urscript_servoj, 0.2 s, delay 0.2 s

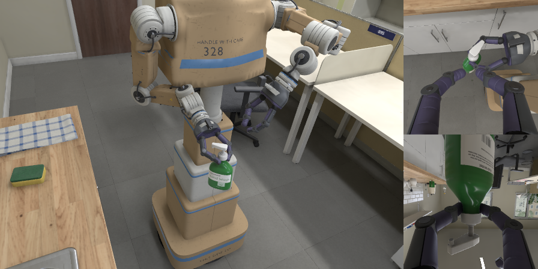R joints -16 4 -37 127 41 -30 -110, 413 -170 157, 95 5 -31, -5 100 0, 17, tips 0 -17 145, 0 17 146. L joints 91 -1 -73 67 -72 8 158, 419 -101 277, -1 -60 -80, -100 3 -1, 15, tips 0 16 146, 0 -16 147. Torso joints 656. Camera 960 -550 776, -69 37 -62, 43 90 7
servoj([-0.2874, 0.0714, -0.6514, 2.2112, 0.7193, -0.5304, -1.9193]) # right
rq_move(220) # right
set_thumb([0.000, -0.017, 0.145]) # right
set_index([0.000, 0.017, 0.146]) # right
servoj([1.5884, -0.0195, -1.2736, 1.1710, -1.2498, 0.1457, 2.7565]) # left
rq_move(225) # left
set_thumb([0.000, 0.016, 0.146]) # left
set_index([0.000, -0.016, 0.147]) # left
set_torso([0.656])

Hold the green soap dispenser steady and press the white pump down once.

servoj([-0.3472, 0.1405, -0.5129, 2.2873, 0.7955, -0.5322, -1.8650]) # right
rq_move(250) # right
set_thumb([0.000, 0.004, 0.135]) # right
set_index([0.000, -0.015, 0.129]) # right
servoj([1.6379, 0.1457, -1.2950, 1.3210, -1.2618, 0.2393, 2.7924]) # left
rq_move(230) # left
set_thumb([0.000, 0.015, 0.146]) # left
set_index([0.000, -0.015, 0.147]) # left
